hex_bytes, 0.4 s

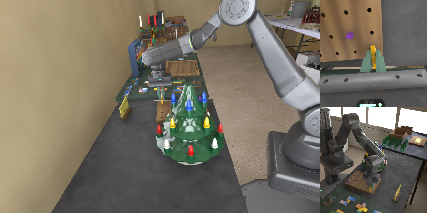R -30 421 817, 0 100 0, -100 0 4, 8. Base. Camera 478, -5 50 86, 100 9 0

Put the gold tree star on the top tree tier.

86E7D9572800800800FFF800800800
